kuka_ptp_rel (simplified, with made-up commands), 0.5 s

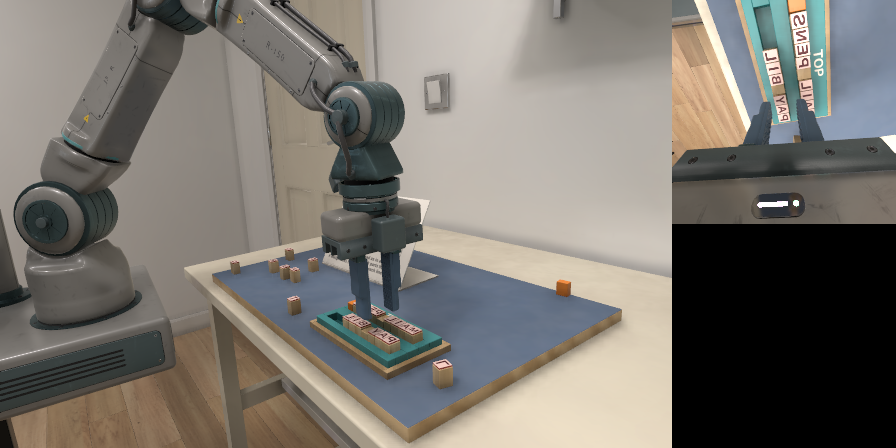R joints 29 31 -29 102 21 51 23, 380 -391 84, 2 1 -100, 100 -2 2, 29. Torso joints 421. Base. Camera 109 -812 299, 46 86 -22, 87 -48 -7

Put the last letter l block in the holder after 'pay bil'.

PTP_REL {A1 7.51, A2 11.49, A3 -0.29, A4 -18.52, A5 3.29, A6 8.69, A7 4.17}
